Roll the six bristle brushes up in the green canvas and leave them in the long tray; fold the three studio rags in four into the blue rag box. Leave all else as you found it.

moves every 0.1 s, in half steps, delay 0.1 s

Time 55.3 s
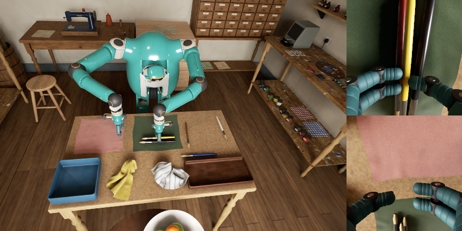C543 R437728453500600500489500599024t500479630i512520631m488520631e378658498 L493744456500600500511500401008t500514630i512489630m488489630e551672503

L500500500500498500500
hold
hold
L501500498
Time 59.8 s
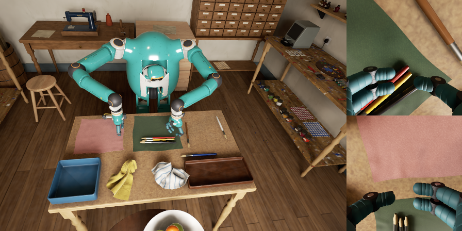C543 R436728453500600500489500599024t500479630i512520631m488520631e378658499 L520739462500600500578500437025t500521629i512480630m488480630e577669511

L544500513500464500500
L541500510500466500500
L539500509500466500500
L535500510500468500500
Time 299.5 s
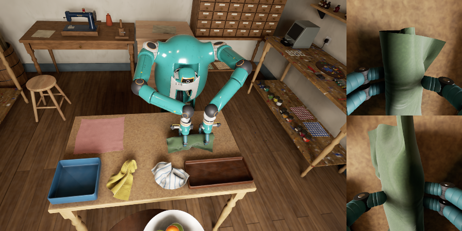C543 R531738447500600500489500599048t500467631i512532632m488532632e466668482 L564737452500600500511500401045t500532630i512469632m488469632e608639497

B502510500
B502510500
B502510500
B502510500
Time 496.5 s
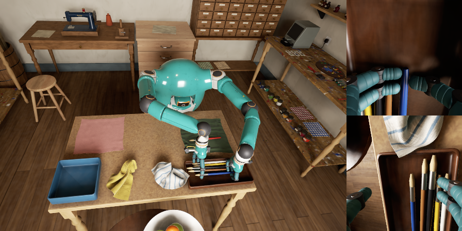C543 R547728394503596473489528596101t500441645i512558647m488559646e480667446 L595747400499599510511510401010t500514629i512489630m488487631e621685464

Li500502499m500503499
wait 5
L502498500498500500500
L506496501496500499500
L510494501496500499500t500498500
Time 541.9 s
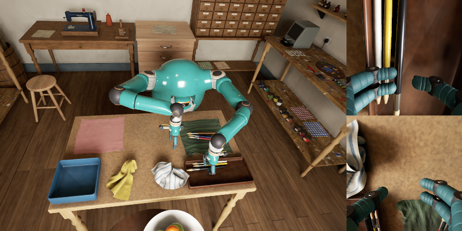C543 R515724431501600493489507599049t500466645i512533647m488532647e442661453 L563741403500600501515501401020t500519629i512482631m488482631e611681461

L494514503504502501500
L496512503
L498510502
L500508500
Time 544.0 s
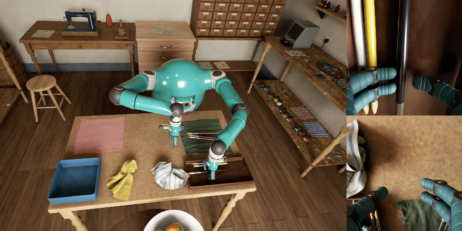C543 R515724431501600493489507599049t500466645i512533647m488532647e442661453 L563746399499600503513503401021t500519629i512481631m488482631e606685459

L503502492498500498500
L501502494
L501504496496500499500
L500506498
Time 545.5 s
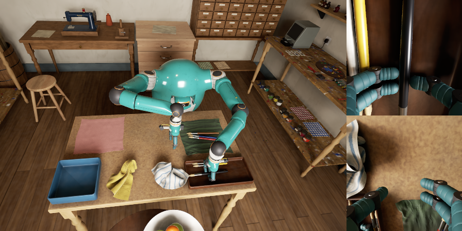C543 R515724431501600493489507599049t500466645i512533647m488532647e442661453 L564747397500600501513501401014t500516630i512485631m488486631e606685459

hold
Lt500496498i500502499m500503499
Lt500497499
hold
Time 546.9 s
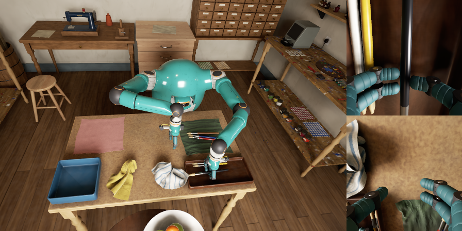C543 R515724431501600493489507599049t500466645i512533647m488532647e442661453 L565744398500600500513500401012t500515629i512486630m488487630e608683460

L505478507500502500500i500503499
L505478509
L504478513500502500500
L504478517502504500500
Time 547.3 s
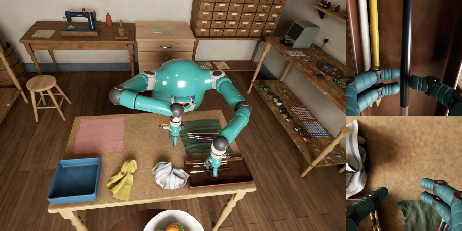C543 R515724431501600493489507599049t500466645i512533647m488532647e442661453 L566739399500600500512500401012t500515629i512486631m488487631e610681460

L503480521502504500500
L505484527500504500500
L503488537500504500500e536484517
L506490545500506500500
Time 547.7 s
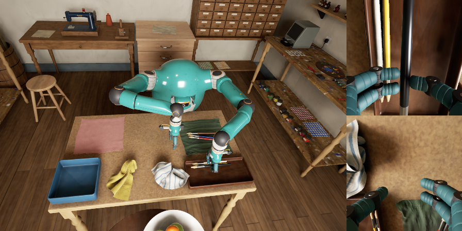C543 R515724431501600493489507599049t500466645i512533647m488532647e442661453 L566735404500600500510500400012t500515629i512486631m488487631e614679462

L505492557500506500500
L506496565502506500500
L505496569502506500500
L503498569500506500500
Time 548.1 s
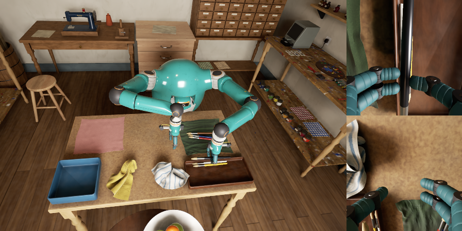C543 R515724431501600493489507599049t500466645i512533647m488532647e442661453 L568734415500600500505500400012t500515629i512486631m488487631e624676466

L501500569500506500500
L501504567502506500500
L503508567502506500500
L503512567502506500500
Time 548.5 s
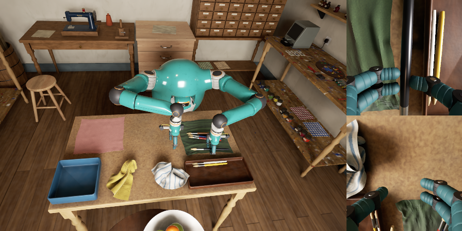C543 R515724431501600493489507599049t500466645i512533647m488532647e442661453 L569734430500600500501500400012t500515629i512486631m488487631e632675471

L502512565500506500500
L500514559500506500500
L500514548e518498514
L501514540502502500500e515496512
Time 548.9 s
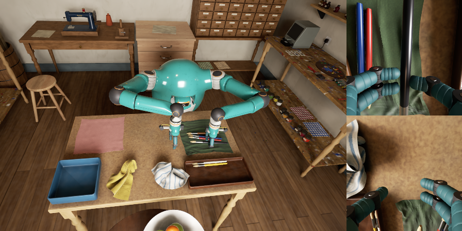C543 R515724431501600493489507599049t500466645i512533647m488532647e442661453 L569737446500600499496499400012t500515629i512486631m488487631e639675476

L500514530
L501516522
L500518518
L500518518
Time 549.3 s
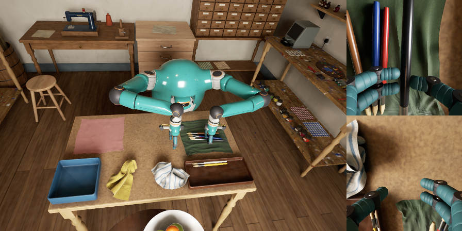C543 R515724431501600493489507599049t500466645i512533647m488532647e442661453 L570740451500600500495500400012t500515629i512486631m488487631e640676477

L500518514500502500500
L500516512
L499514510
L499510508
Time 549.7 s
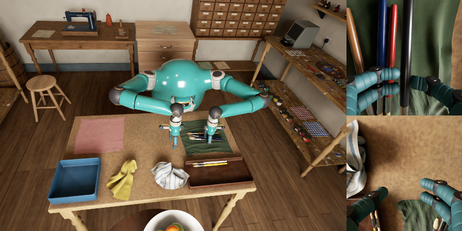C543 R515724431501600493489507599049t500466645i512533647m488532647e442661453 L570743455500600500495500400012t500515629i512486631m488487631e641678477

hold
hold
hold
L502502500
Li500502499
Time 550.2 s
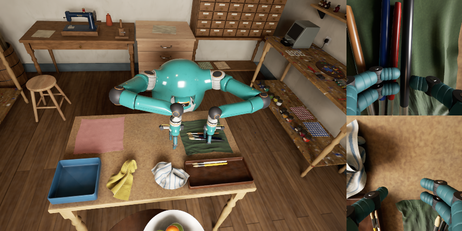C543 R515724431501600493489507599049t500466645i512533647m488532647e442661453 L570745456500600500495500400012t500515629i512486631m488487631e641678477

Lt500499500i500501500m500501500
Lt500501500i500499500m500499500
Lt500502500i500498500m500498500
Lt500504500i500496500m500496500
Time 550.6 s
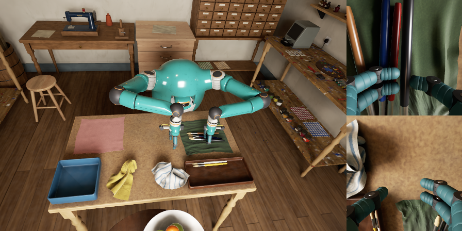C543 R515724431501600493489507599049t500466645i512533647m488532647e442661453 L570745456500600500495500400013t500516630i512486631m488486631e641678478

hold
Li500497500m500497500
hold
hold
hold
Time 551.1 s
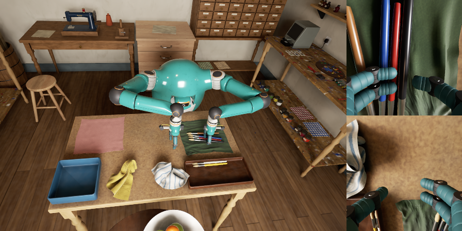C543 R515724431501600493489507599049t500466645i512533647m488532647e442661453 L570745456500600500495500400021t500519630i512482631m488482631e641678478

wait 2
L500492500t500501500i500499500m500499500
L502484500
L502478500
L502476498t500501500i500499500m500499500
L502476496500498500500m500499500
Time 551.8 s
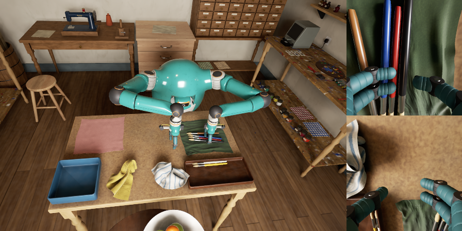C543 R515724431501600493489507599049t500466645i512533647m488532647e442661453 L570742456500600500495500400022t500520630i512481631m488481631e642677478

L502478496t500504500i500496500m500496500
L507478491t500504500m500496500
L515478480500498500500
L524478467500496500500t500505500i500495500m500494500
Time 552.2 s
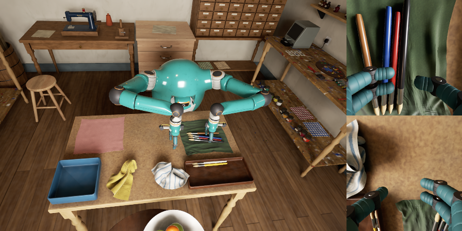C543 R515724431501600493489507599049t500466645i512533647m488532647e442661453 L571736454500600500496500400029t500524629i512478631m488478631e642674479

L532480458500494500500t500503500i500497500m500497500
L539480449500492500500t500508502i500493500m500493500
L542482443500492500500t500502500i500498500m500498500e505492507
L544484439500494500500t500508503i500492503m500492503e501490504
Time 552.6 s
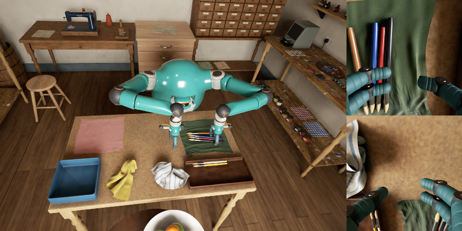C543 R515724431501600493489507599049t500466645i512533647m488532647e442661453 L577733446500600500500500400037t500528630i512474631m488474631e644673481

L542486439500494498500t500501499i500498499m500498499
L540490443498494498500t500506504i500491507m500492507
L535494450498494500500t500505505m500494506
L530498455t500508509i500495507m500495507
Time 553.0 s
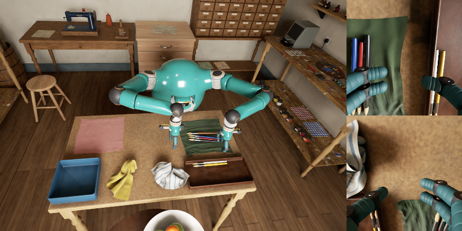C543 R515724431501600493489507599049t500466645i512533647m488532647e442661453 L587729431500600500505500400051t500534632i512466635m488466635e644672481

L525500459500498500500t500504505i500497503m500497503
L525504461500498500500t500506507i500495506m500495506
L525504461498496500500t500503502i500498502m500497502
L523506461t500505505i500496506m500496506
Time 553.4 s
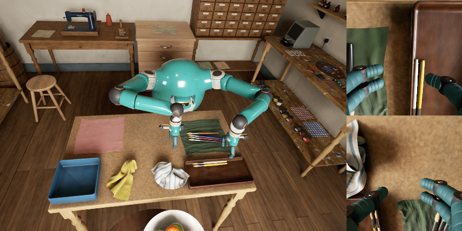C543 R515724431501600493489507599049t500466645i512533647m488532647e442661453 L592729423500600501507501400062t500540640i512461640m488461640e642673479

L521506460500498500500t500501501i500499502m500498502
L521506462500498500500t500504503i500495504m500495504
L521506464t500502502i500498502m500498502
L520506468498498498500t500505502i500494502m500495502
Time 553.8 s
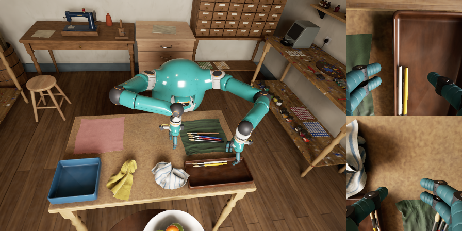C543 R515724431501600493489507599049t500466645i512533647m488532647e442661453 L597731415499600501509501400071t500545644i512457645m488456645e640675477

L518506470t500503501i500498501m500498501
L516504472500498500500t500505500i500495500m500495500
L515504476
L511504481500498500500t500505500i500495500m500495500
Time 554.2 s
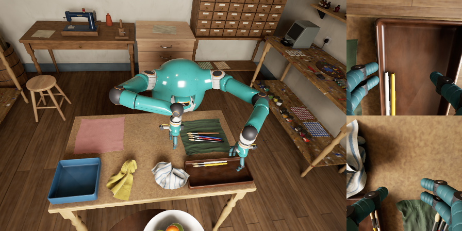C543 R515724431501600493489507599049t500466645i512533647m488532647e442661453 L601732408500600500510500401080t500549646i512452647m488452647e637676474

L508504485
L505502491
hold
hold
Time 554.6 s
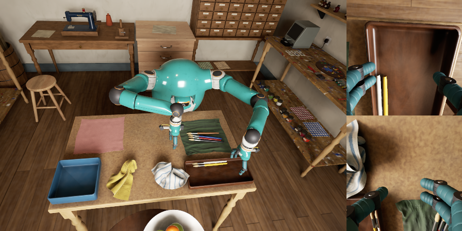C543 R515724431501600493489507599049t500466645i512533647m488532647e442661453 L603732405500600500511500401089t500554646i512448647m488448647e635677472

hold
R515502506t500498500i500502500m500503500 L500502500
R532504514t500496500i500504500m500504500 L500504500t500499500i500501500m500501500
R548504520t500496500i500504500m500504500 L500506500
R553504523502498500500t500496500i500504500m500504500 L500508500t500498500i500499500m500499500
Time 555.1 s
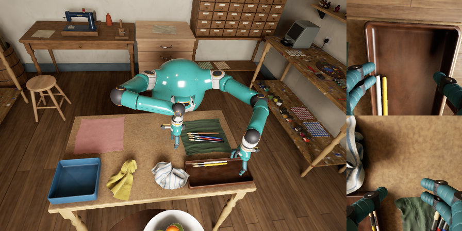C543 R519725433501600493489507599052t500465645i512534647m488534647e445661452 L602733405500600500511500401089t500554646i512448647m488448647e635677472

R557506526t500496500i500504500m500504500 L498508500t500499500i500501500m500501500
R561508526502500500500t500496500i500504500m500504500 L498508500t500500499i500499500m500499500
R563508526t500496500i500504500m500504500 L498508500t500497500i500503500m500503500
R565508531502500500500t500496500i500504500m500504500 L500510500t500499500i500502500m500502500
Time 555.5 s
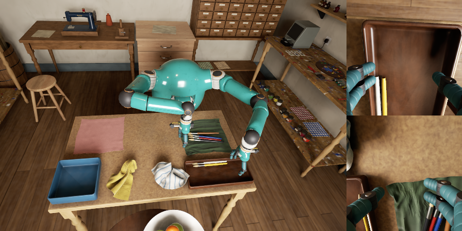C543 R531726438501600495489505599061t500460645i512538647m488539647e456661449 L602734405500600500511500401088t500552646i512448647m488448647e635678472

R565508531502500500500i500504500e567498495 L500510502t500497501
R565508529502500500500t500496500i500504500m500504500e565496498 L500510502t500501500i500499500m500499500
R565508529502500500500t500496500i500504500m500504500 L500508500t500498500i500502500m500502500
R565510531502500500500i500504500m500504500 L500508500t500495500i500504500m500504500
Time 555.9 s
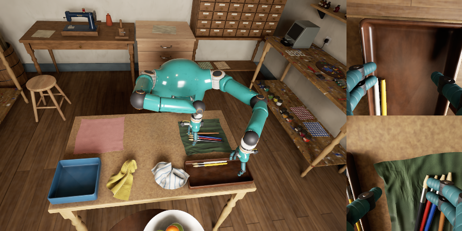C543 R546728444500600496489504599069t500456645i512543647m488542647e471661447 L602736405500600500511500401084t500550646i512450647m488450647e635679472

R568508535502500500500t500495500i500505500m500505500 L498506500t500495500
R572510538 L498510502t500502500i500499500m500499500
R574512538502500498500t500495500i500505500m500505500 L500510500
R572512536502500498500 L500508500
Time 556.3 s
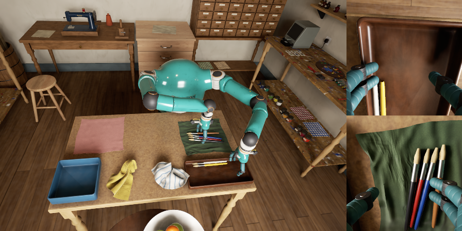C543 R560730452499600498489502599079t500451645i512547647m488547647e486663448 L602738405500600500511500401078t500547646i512452647m488452647e635680472

R564512533502500500500t500495500i500506500m500506500 L500508500
R559512530502500500500t500497500i500503500m500503500 L500508500
R549512525t500494500i500506500m500506500 L500506500
R538512517 L500506500
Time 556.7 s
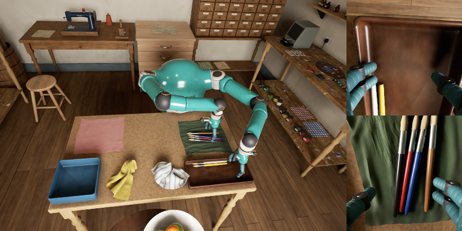C543 R575733459499600500489500599089t500447645i512552647m488552647e501665452 L602740405500600500511500401084t500551646i512450647m488450647e635680472

R525514511 L498506502
R517516508 L498506502
R515518506 L500504500
R513520506 L502506500
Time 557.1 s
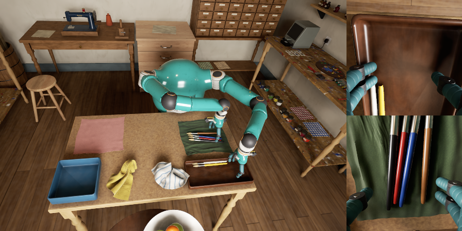C543 R581736462500600500489500599097t500443645i512556647m488556647e507667454 L602741405500600500511500401084t500551646i512450647m488450647e635681472

R512518504
R510516503 L500506500
R508514503
R506512503
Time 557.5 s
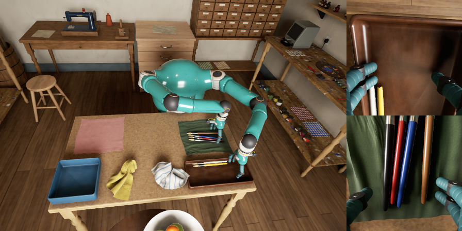C543 R584740463500600500489500599097t500442645i512556647m488556647e510670455 L602742405500600500511500401083t500551646i512451647m488450647e635681472

L500504502
hold
Li500499499m500499499
Li500498499
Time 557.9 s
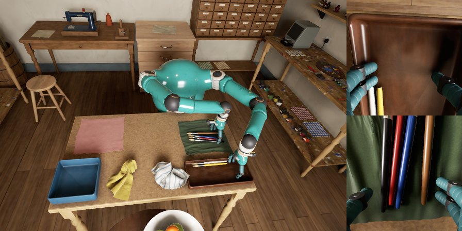C543 R585741463500600500489500599097t500442645i512556647m488556647e511671455 L602743405500600501511501401083t500551646i512451646m488451646e635682472

R500500500
R500506500 Lm500498500
R500512500
R500514500 L498502502i500497500m500498500
R500512500t500502500i500498500m500498500 L498502502498500500500m500498500
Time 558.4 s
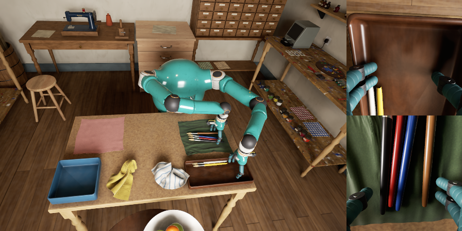C543 R585743463500600500489500599097t500442645i512556647m488556647e511671455 L602743405500600501511501401083t500551646i512451646m488451646e635682472

R500508502 L494500501496500499500
Rt500504500i500496500m500496500 L492500501494500499500m500498500
R500500502t500504500i500499500m500499500 L490498501494500499500m500498500
R500500502t500505500i500499500m500498500 L490498499494498499500e503490504
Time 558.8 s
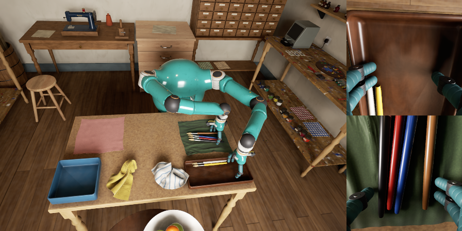C543 R585744463500600500489500599092t500445645i512554647m488554647e511672455 L601742405500600498511498401084t500551646i512450646m488450646e635681472

R500500502t500503500i500496500m500496500 L490498499492500499500
R499500504m500495500 L492496499490500499500
Rt500502500i500495500m500495500 L494496499488500498500
R498500504i500495500m500495500 L494496497486500500500
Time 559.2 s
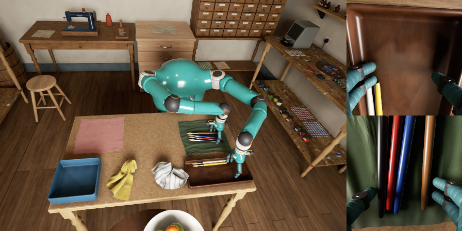C543 R585744464500600500489500599084t500449645i512550647m488550647e511672455 L599742405501600491511491401085t500551646i512449646m488449646e637680474

Rt500503500i500495500m500495500 L494496497488498498500i500500501
R498500502i500495500m500495500 L492496499488498498500
R498500502t500503500i500495500m500496500 L492494499488500498500m500500501
R498500504t500503500i500495500m500495500 L494494497488500498500i500501500
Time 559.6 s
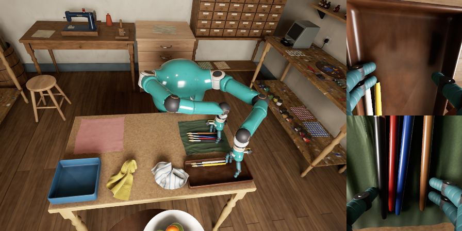C543 R584744465500600500489500599076t500451645i512545647m488544647e511672455 L597741404502598483511482402085t500551646i512449647m488449647e639679476

Rt500504500i500496500 L494496497490500499500
R498500502t500504500i500495500m500495500 L495498495492500499500m500501500
R498500502t500504500m500497500 L495498495494500499500
R498500502t500505500i500496500m500496500 L495498495494500499500
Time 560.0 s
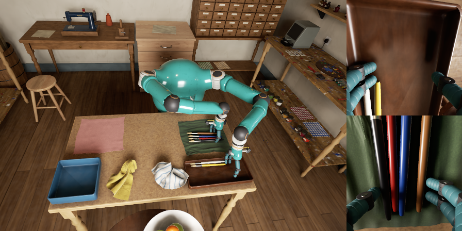C543 R584744465500600500489500599068t500455645i512540647m488540647e511672455 L596740403503597477511477403085t500551646i512450647m488449647e640679476

R498500502t500505500i500497500 L493498495494500499500
R498500504t500505500i500496500m500496500 L493498495494500499500
R498500504t500505500 L493498495494500499500
R498500502t500502500i500498500m500498500 L494498497496500499500
